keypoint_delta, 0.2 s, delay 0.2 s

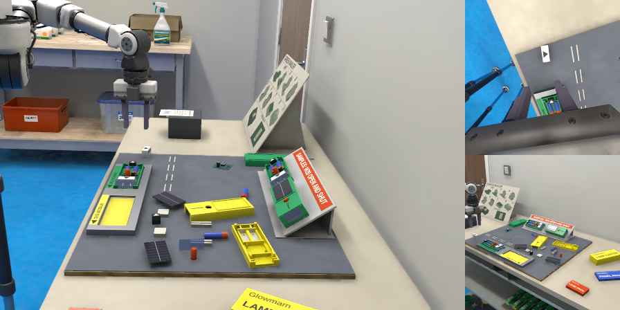R -250 402 1352, 0 100 0, 100 0 -2, 45. Base. Camera 1346, 2 33 94, 100 -5 0

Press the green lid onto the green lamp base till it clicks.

R616496511485501539514501461 B500500500
